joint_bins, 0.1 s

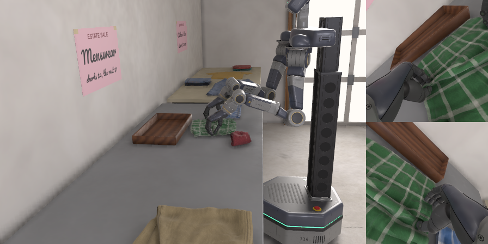R joints -35 34 -7 73 -21 -79 42, 529 80 775, 1 0 -100, 100 -2 1, 54, tips 15 9 125, 21 78 125, 4 78 125, -13 78 122, -27 81 110. L joints 66 21 -55 99 24 -68 -8, 510 313 773, 9 0 -100, -100 2 -9, 0, tips 16 -44 122, 21 -57 124, 4 -58 124, -13 -55 122, -28 -57 109. Torso joints 513. Base. Camera 389 1973 1357, 16 -94 -30, -99 -15 -5

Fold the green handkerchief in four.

128 129 128 127 128 128 128 98 128 128 128 128 126 128 128 127 128 128 127 128 128 126 128 128 128 128 128 128 128 128 0 128 128 128 128 128 128 128 128 128 128 128 128 128 128 128 128 128 128 128
